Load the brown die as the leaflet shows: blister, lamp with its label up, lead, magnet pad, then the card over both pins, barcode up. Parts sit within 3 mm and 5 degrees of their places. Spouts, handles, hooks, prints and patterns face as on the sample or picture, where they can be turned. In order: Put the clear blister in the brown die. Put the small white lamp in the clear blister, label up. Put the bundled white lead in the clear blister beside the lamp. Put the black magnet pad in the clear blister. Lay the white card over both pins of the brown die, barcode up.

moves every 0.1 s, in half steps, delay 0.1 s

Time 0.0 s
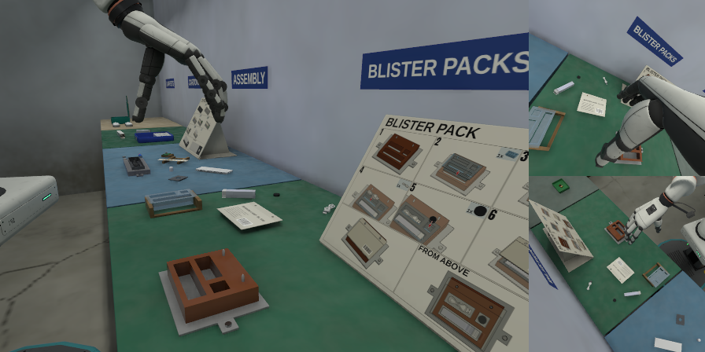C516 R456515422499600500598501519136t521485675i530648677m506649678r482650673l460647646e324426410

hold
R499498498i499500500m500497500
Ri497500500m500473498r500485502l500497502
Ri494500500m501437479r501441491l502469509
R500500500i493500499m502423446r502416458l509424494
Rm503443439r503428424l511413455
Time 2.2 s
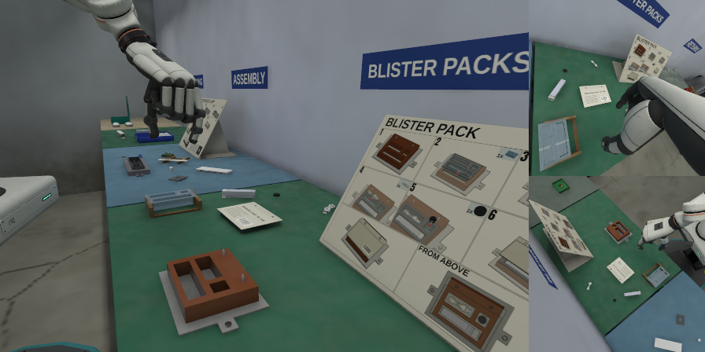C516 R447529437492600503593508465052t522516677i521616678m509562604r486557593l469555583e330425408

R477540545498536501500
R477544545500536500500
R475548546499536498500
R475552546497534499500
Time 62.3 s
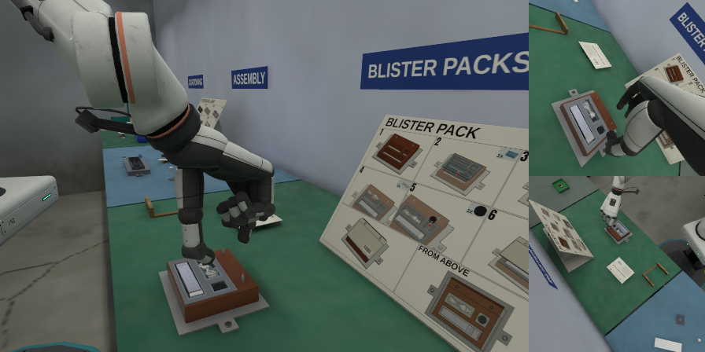C516 R487558364508600497558498581044t521522672i522613675m509562605r486557594l470556584e387445383

R503490606506516504500t500481502i499519501
R500498611508518504500t502480500i500518500
R500502611505518503500t503486500
R499504609505518503500t499493500
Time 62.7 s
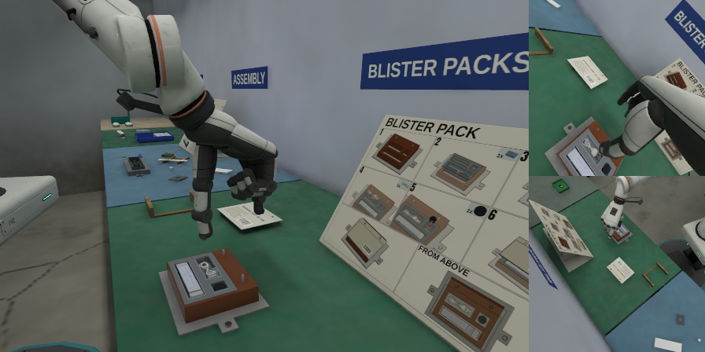C516 R488556387503600500569498573079t523498677i521636678m509562605r486557594l470556584e383440394

R499506609507516502500
R499508609507516502500
R499510608507518502500t499500500
R501514609507518502500
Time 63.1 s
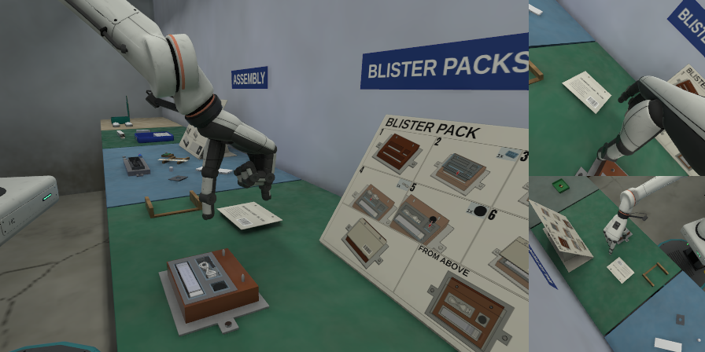C516 R488558411501600503578498563085t521494677i521639678m509562605r486557594l470556584e381437402

R503520606505516503500
R505530599505514503500
R505538587506512504500
R503538556503508503500
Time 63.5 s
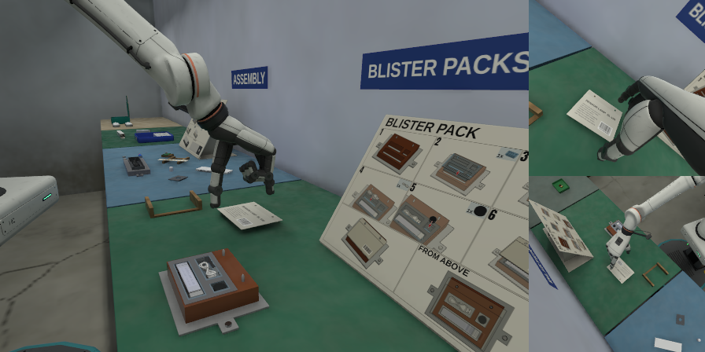C516 R489564433498600507585498553085t521494677i522639678m509562605r486557594l470556584e384438410

R503530528503506501500
R501514510
hold
hold
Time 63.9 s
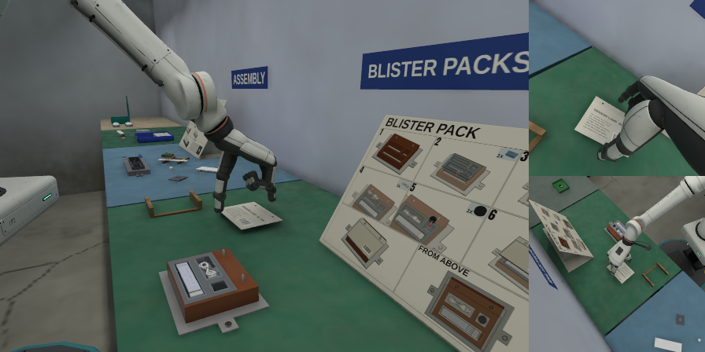C516 R490569439496600508587499550085t521494677i522639678m509562605r486557594l470556584e386440412

hold
hold
hold
R499500498
R499500496
